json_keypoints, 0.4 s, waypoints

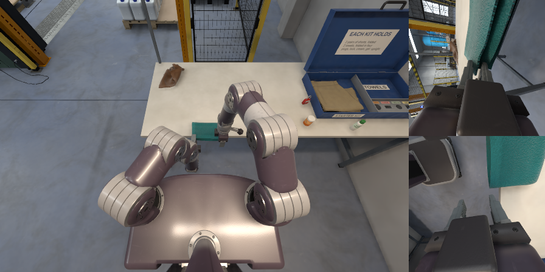R 434 -101 882, -1 0 -100, 100 0 -1, 56. L 482 65 822, 94 -1 -34, -34 0 -94, 20. Base. Head 0 62. Camera 7 -1 1746, 47 0 -88, 0 -100 0
{"right": {"points": [434.7, -101.0, 1002.1, 395.9, -101.2, 882.5, 471.4, -101.3, 881.8]}, "left": {"points": [369.6, 66.3, 862.3, 475.7, 65.6, 802.7, 489.3, 65.4, 840.6]}, "base": [0.0, 0.0, 0.000], "head": [-0.001, 1.084]}

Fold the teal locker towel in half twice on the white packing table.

{"right": {"points": [434.6, -101.1, 1002.2, 395.9, -101.2, 882.5, 471.5, -101.3, 881.9]}, "left": {"points": [365.5, 67.1, 865.5, 472.2, 66.0, 807.2, 485.1, 66.1, 843.9]}}
